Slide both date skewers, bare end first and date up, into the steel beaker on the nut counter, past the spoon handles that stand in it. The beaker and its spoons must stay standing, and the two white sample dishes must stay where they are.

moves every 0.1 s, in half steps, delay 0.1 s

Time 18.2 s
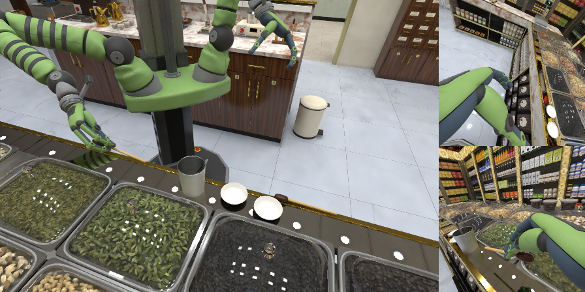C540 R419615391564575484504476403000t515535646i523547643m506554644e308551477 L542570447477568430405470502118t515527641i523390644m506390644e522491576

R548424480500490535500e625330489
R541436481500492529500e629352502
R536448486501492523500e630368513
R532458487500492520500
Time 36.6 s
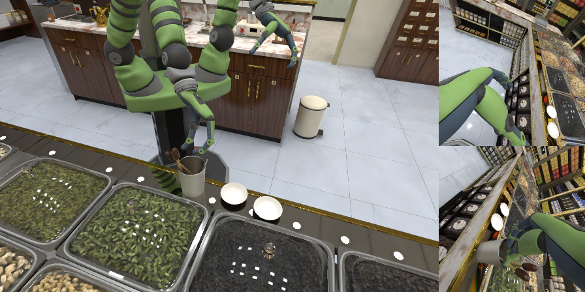C540 R481611383473585456587501450029t515519647i523563644m506563644e439499481 L542570448477568430405470503118t515527641i523390644m506390644e522491576

R546436551t500492499i500507500m500507500
R549432554t500497500i500503500m500503500
R551430555t500493499i500507500m500507500
R548436552t500498500i500502500m500502500
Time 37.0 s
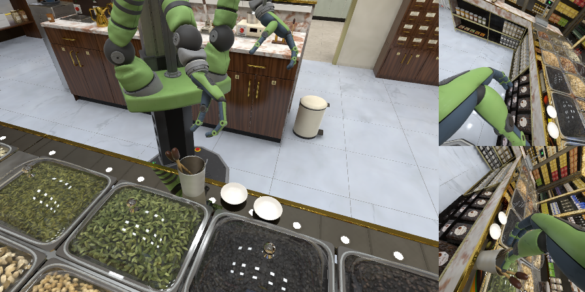C540 R489600391473586455587501450040t515514647i523568644m506568644e440497493 L543570448477568430405470503118t515527641i523390644m506390644e522491576

R538448541t500492499i500507500m500507500
R526462530t500489499i500511500m500511500
R511478517t500484498i500516500m500516500
Rt500483497i500517500m500517500
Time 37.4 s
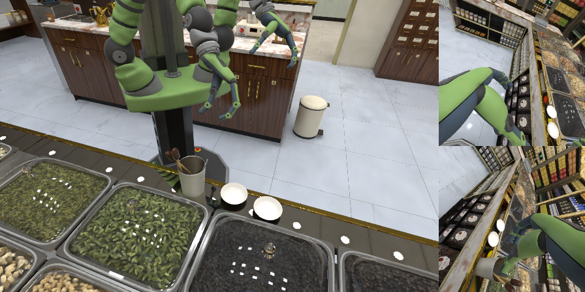C540 R496591398473585455587501450060t515504646i524579644m506579644e441497503 L543570448477568430405470503118t515527641i523390644m506390644e522491576

Rt500484500i500517500m500517500
Rt501487500i500517500m500517500
Rt500481496i500517500m500517500
Rt500485495m500512499
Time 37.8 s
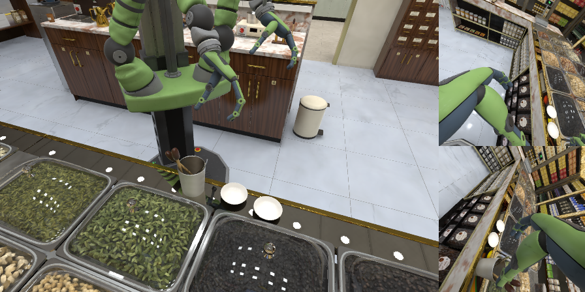C540 R496591399473585456587501450101t515485645i524601644m506601644e441497504 L543570448477568430405470503118t515527641i523390644m506390644e522491576

Ri499506499
hold
Ri500501500
hold
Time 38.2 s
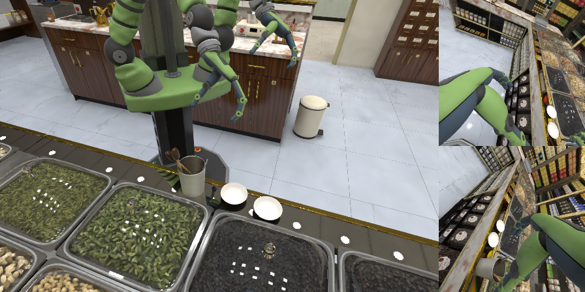C540 R496591398473585456587501450118t515472641i523610643m506610643e441497504 L543570448477568430405470503118t515527641i523390644m506390644e522491576

hold
hold
hold
hold
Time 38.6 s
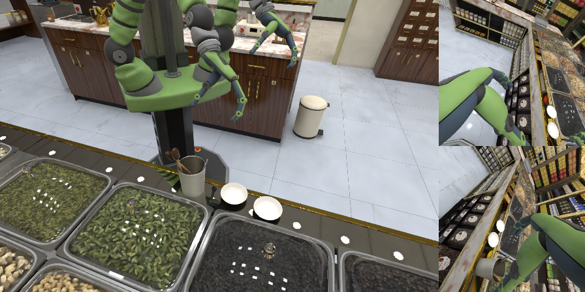C540 R496591398473585456587501450118t515472641i523610644m506610643e441497504 L543570448477568430405470503118t515527641i523390644m506390644e522491576

hold
hold
hold
hold
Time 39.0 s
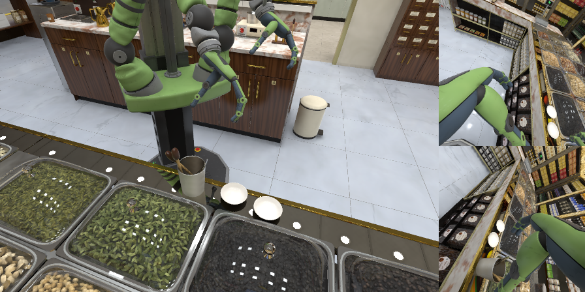C540 R496591398473585456587501450118t515472641i523610644m506610643e441497504 L543570448477568430405470503118t515527641i523390644m506390644e522491576

done
